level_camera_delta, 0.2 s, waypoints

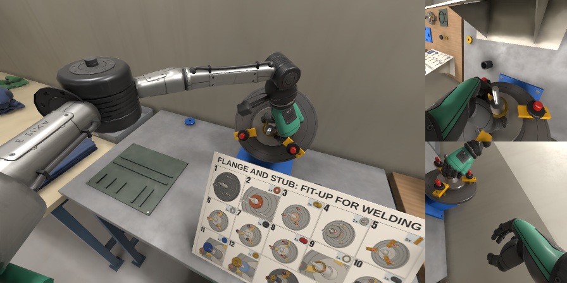R 508 232 257, 34 68 65, -43 -50 75, 30, tips 15 24 124, 24 69 125, 6 69 125, -10 40 66, -21 39 59. L 178 345 449, -5 71 70, -58 -59 56, 31, tips 16 -13 125, 15 -76 126, 6 -43 73, -10 -41 65, -22 -39 59. Base. Head 14 40. Camera 567, 0 66 75, 100 1 0

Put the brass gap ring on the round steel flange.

R500500500500500500501t500499500r500500500l500500500 L505505510500500500497t500498500i500503500m500500500r500500499l500500500 B500500500
